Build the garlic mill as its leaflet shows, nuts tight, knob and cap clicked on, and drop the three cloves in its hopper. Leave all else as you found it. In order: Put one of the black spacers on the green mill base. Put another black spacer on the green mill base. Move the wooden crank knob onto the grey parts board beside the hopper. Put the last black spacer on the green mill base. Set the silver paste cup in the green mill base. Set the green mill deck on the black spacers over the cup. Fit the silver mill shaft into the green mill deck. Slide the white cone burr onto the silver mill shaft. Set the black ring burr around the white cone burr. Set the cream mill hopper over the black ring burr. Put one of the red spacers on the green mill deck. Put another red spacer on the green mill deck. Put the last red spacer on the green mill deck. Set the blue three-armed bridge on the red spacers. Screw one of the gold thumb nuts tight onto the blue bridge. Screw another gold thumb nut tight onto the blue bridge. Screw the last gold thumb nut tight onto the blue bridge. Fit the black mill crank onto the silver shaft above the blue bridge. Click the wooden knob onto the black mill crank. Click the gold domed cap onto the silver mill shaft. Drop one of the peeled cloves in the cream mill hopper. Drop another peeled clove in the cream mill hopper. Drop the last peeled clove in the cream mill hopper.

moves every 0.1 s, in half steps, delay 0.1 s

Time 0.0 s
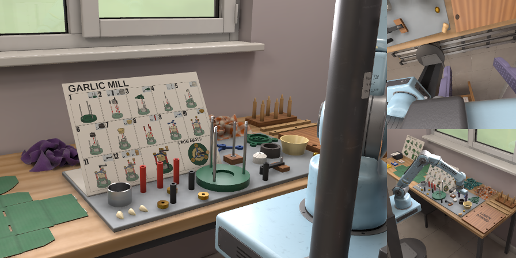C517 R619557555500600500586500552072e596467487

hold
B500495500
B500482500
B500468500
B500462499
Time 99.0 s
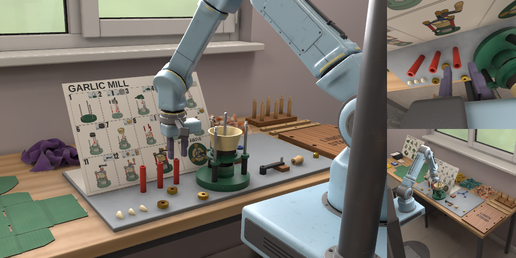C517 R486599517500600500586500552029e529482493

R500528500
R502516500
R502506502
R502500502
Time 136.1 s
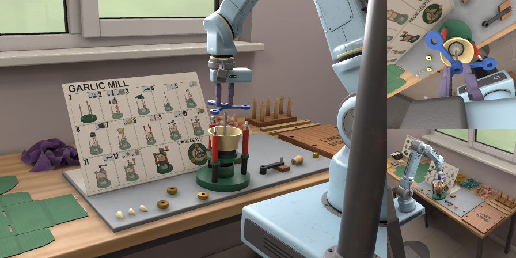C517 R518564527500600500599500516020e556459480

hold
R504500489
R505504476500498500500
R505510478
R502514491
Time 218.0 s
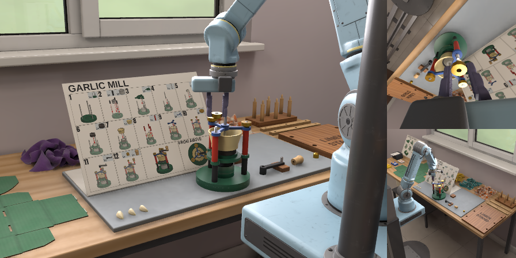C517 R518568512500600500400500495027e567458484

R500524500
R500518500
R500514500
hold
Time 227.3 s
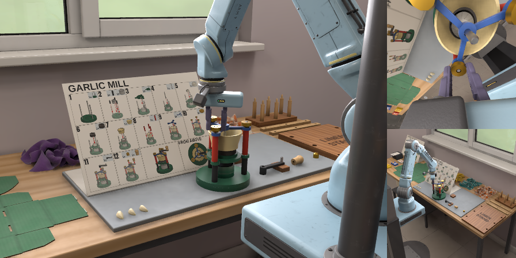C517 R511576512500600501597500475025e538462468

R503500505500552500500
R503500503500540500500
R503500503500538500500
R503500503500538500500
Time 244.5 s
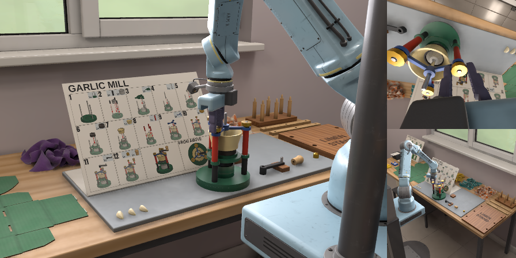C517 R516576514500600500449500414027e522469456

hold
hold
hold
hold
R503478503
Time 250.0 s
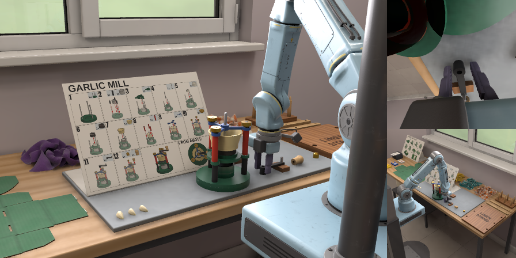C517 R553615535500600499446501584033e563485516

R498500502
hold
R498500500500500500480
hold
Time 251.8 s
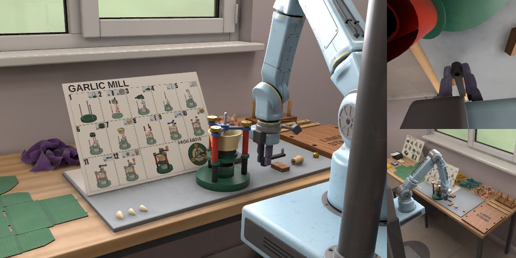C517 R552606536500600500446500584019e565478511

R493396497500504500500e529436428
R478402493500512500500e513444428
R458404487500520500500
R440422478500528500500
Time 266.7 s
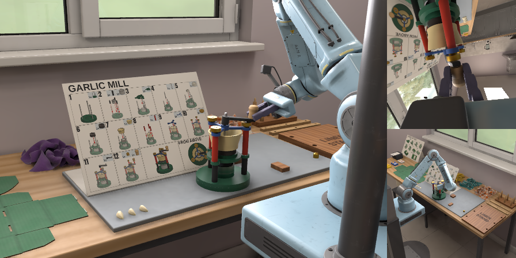C517 R537571527414538467536501407019e551483511

hold
hold
R498508498502498498500
hold
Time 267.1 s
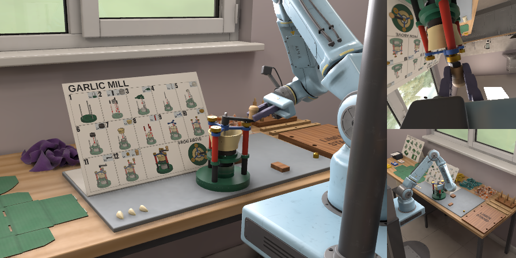C517 R537571527413537467536501407019e551484511

hold
R498502498
R498496498
R498492498
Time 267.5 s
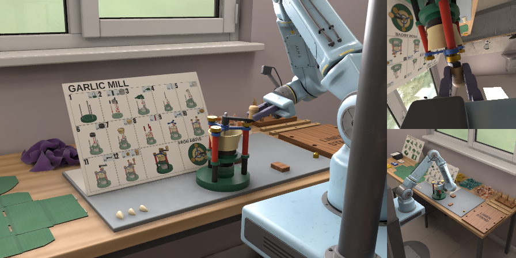C517 R537571527414538466537502407019e551484511

R498490500
hold
R500496500
hold
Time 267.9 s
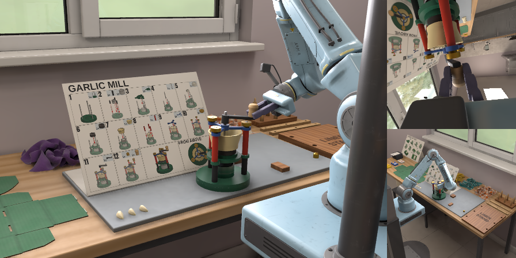C517 R537569527414539466537502407019e551482510

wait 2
R500506500
R498512500e493512508
Re493510506
hold
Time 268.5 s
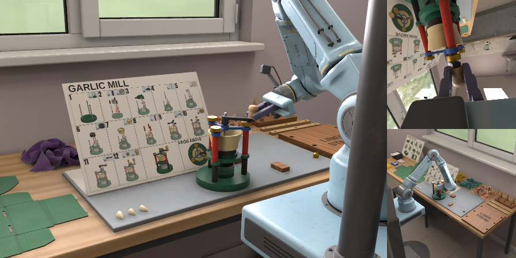C517 R537571528414538466537502407019e550483510

R500502498
hold
R500502500500500500510
R500502500500500500509
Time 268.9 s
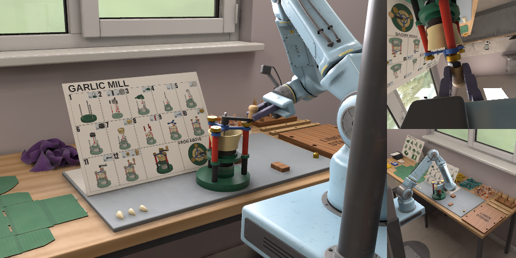C517 R537571527414538466537502407019e550484511

hold
hold
hold
hold
R517492511
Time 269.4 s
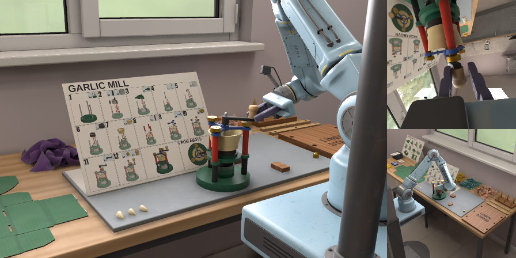C517 R537571527414538466537502407029e550484511

R535486521502498498500
R556490533507486486503
R566504539513472475503
R574526549519464465500
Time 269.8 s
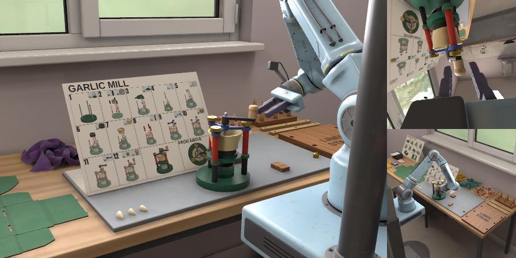C517 R546569533419545462544502410032e555483512

R580546558524458462500e487536525
R579556560529456463500e480544529
R581560562533454462500e479544527
R581558562535456466500e480540523
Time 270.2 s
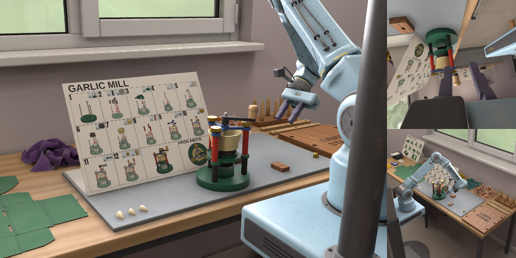C517 R563579545449572452570502429032e554489516

R582558564538456469500e482540520
R580556566541456472500e485538518
R579554569544456476500e491532516
R577554569545456480500e500528516
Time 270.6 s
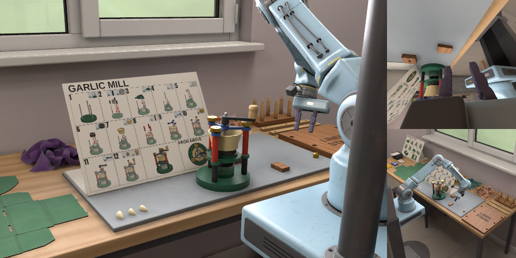C517 R580591559482592465590501456032e551497521

R574556568546456484500e510522518
R559560555544460488500e516516515
R538560535537466492500
R518554517523480495500
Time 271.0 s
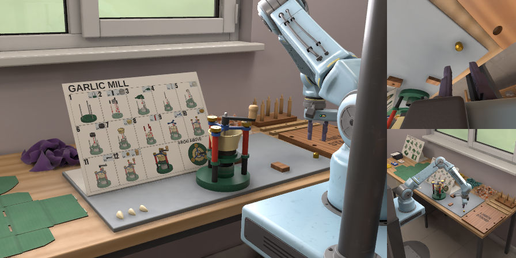C517 R594603572498600492599501486032e553502525

R505542505512492497500
R500524500
hold
hold
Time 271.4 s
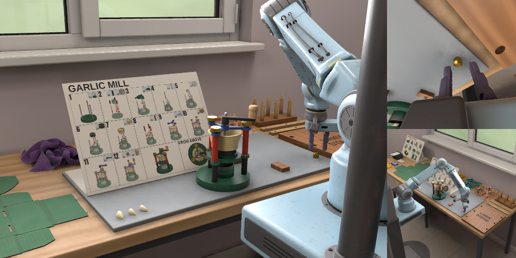C517 R596610573500600500600500492032e555505527

hold
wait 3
R500514500
R502526498
R502530500
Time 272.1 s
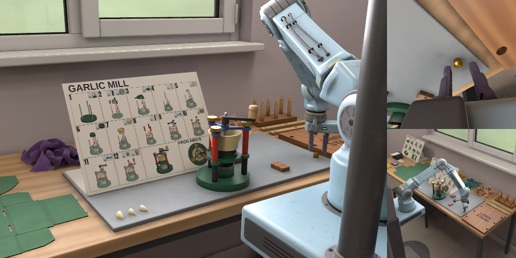C517 R596612573500600500600500492032e555506528

R502524500
R502514500
R504504499
hold
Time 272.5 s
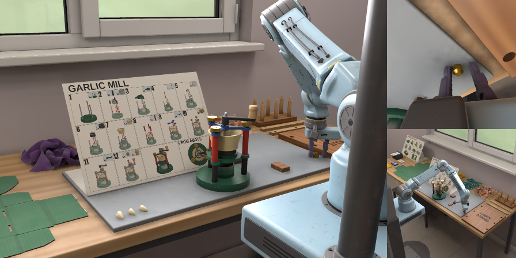C517 R596616573500600500600500492032e556509529

hold
R500498500500500500479
hold
hold
hold
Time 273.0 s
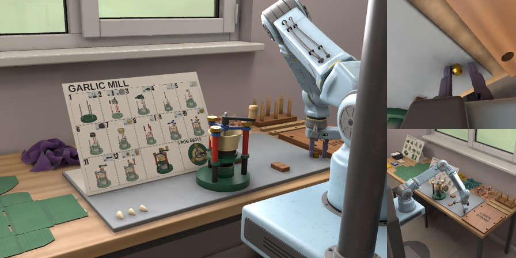C517 R597616573500600500600500492024e556509529

hold
hold
hold
hold
R498480500
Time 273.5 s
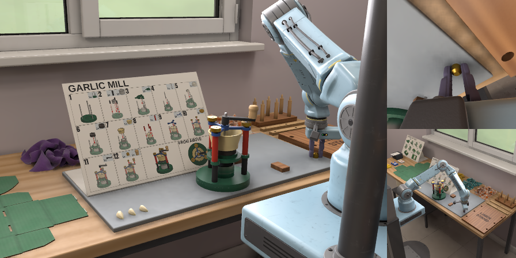C517 R597616573500600500600500492017e556509529

R495458497
R479440486500496500500e477454470
R458432475500490500500e464444457
R438434462500486500500e455438444
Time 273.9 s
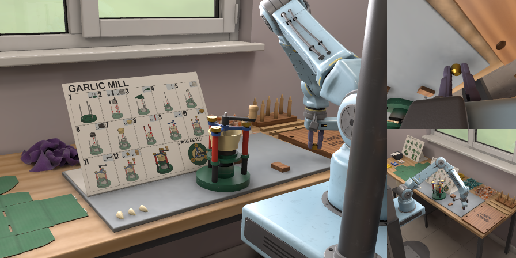C517 R593606571500600500600500494017e554503526

R428444454500486500500
R423448449498484500500
R421450450498484500500
R424452451500484500500
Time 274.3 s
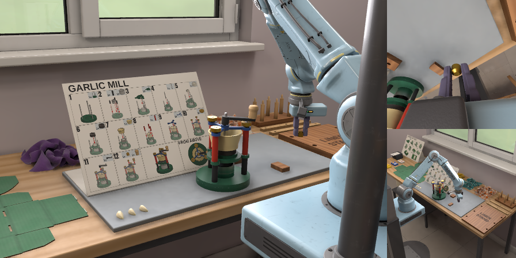C517 R578594561500600500600500505017e545489513

R424454451500484500500
R424452451498486500500e461458427
R424452451498486500500e465462424
R424452451500484500500e474462422
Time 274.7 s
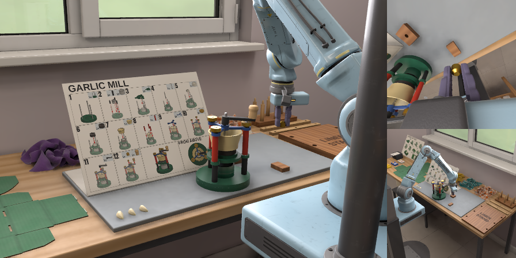C517 R561583550500600500599500517017e537479497

R424450451500484500500e481462422
R424450451500484500500e485466423
R424452453500484500500
R424452451498484500500
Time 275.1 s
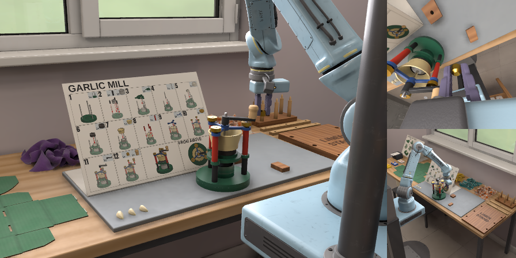C517 R544572540500600500596500528017e532470479

R424452451498484500500
R424454451500486500500
R427456455500486500500
R438466462500488500500e498490453
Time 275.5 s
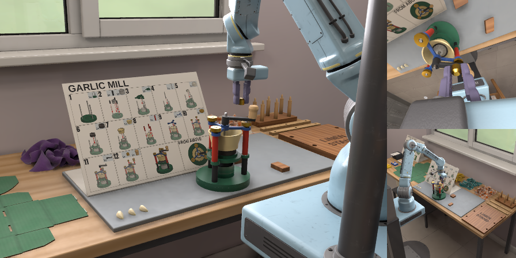C517 R528562529500600500592500539017e532464464

R452482470500490500500e495496466
R471504482e491502488
R488518492e488508501
R498518498
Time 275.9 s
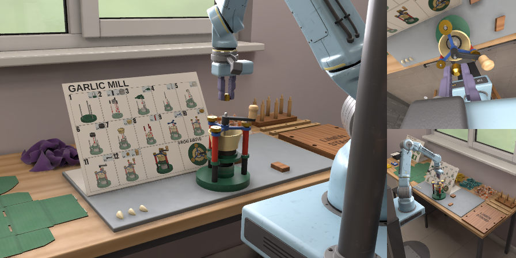C517 R519559523500600500590500544017e531463456

R500508500500498500500
hold
hold
hold
hold
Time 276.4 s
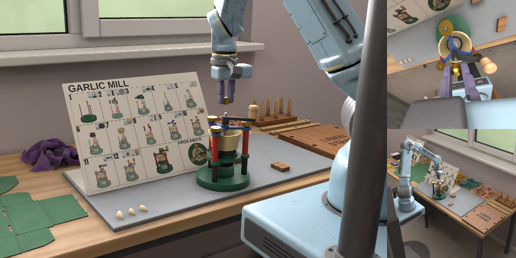C517 R519561523500600500589500545017e530464457

hold
R502514498
R502528498500500502500
R502530498
R502522500
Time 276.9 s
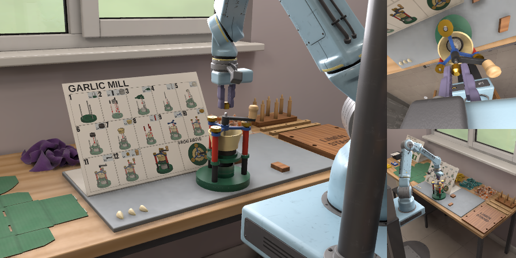C517 R519565523499600500589500545017e529465458

R500518500
R498516500
hold
hold
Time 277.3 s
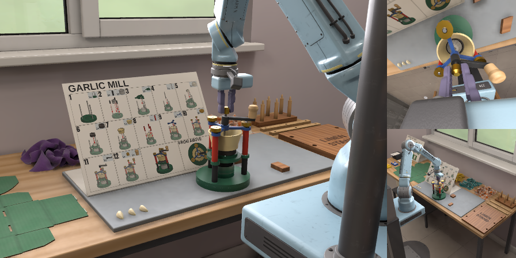C517 R519568523499600501589500545018e528466460

R500508500
hold
hold
R498504502
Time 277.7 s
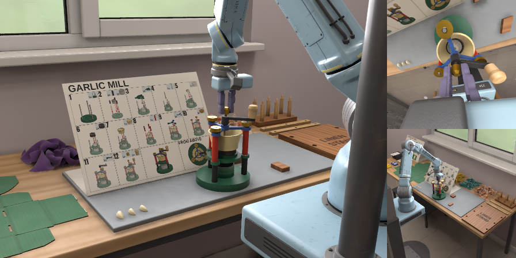C517 R519568523499600501589500545017e528466459

hold
R498500500
hold
R500498498
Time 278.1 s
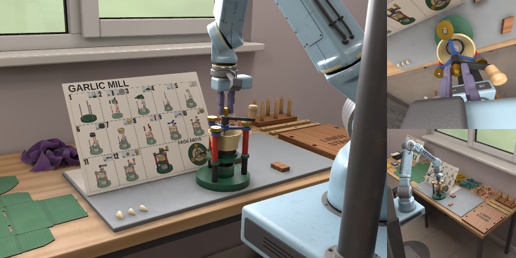C517 R519568523499600500589500545017e528466460

R502500498
R503500497
hold
R502502502
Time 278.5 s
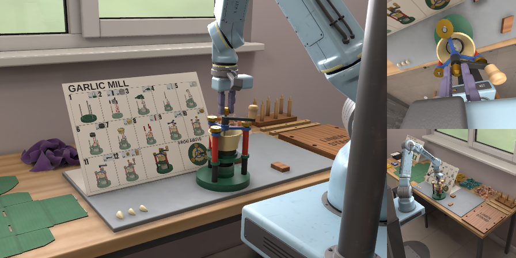C517 R519568523499600501589500545017e528466460

hold
R501502504
hold
R498500502
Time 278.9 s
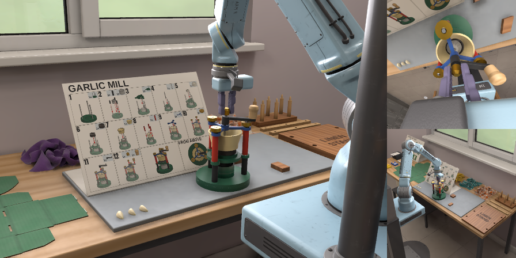C517 R519568523499600500589500545017e528466460

R496500501
R498500498
hold
R502500498
